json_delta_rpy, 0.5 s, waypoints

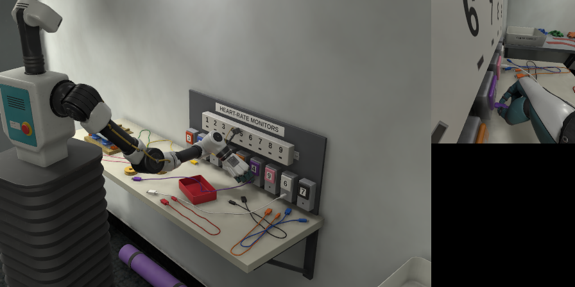R 532 -543 917, 47 -26 -84, -49 -87 0, 0, tips 12 38 123, 16 58 125, 7 45 63, -10 43 56, -22 41 51. Base. Camera -1003 -1274 1829, 79 46 -41, 51 -86 1

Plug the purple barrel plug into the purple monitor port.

{"arm": {"position": {"x": 10.6, "y": -1.0, "z": 0.4}, "rotation": {"roll": -0.4, "pitch": -2.9, "yaw": -2.3}, "thumb": {"thumb_x": 6.1, "thumb_y": 28.1, "thumb_z": -13.6}, "index": {"index_x": 6.5, "index_y": -29.6, "index_z": -15.0}, "middle": {"middle_x": -0.1, "middle_y": -0.5, "middle_z": 0.2}, "ring": {"ring_x": -0.1, "ring_y": 0.3, "ring_z": -0.2}, "little": {"little_x": 0.5, "little_y": -0.4, "little_z": 0.4}}, "base": {"forward": 0.1, "left": -0.1, "turn_left": 0.0}}
